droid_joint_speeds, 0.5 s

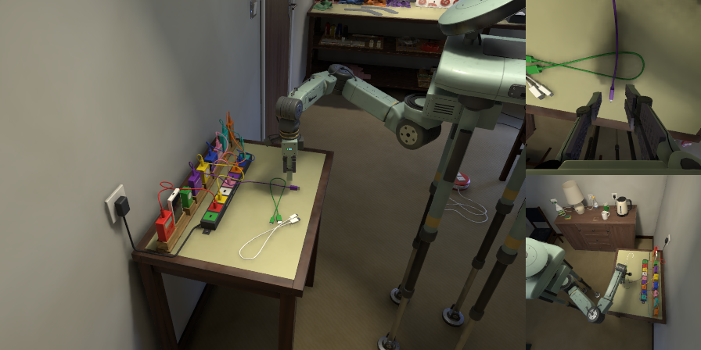R joints 28 101 -82 113 106 -94 -116, 599 221 77, -4 -2 -100, 39 -92 0, 38. Torso joints 604. Base. Camera 200 1275 872, 35 -73 -58, -90 -43 0

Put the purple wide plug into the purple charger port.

[0.05, -0.12, -0.18, 0.13, -0.19, 0.15, 0.44, 0.82, 0.001, 0.000, 0.000, 0.000]
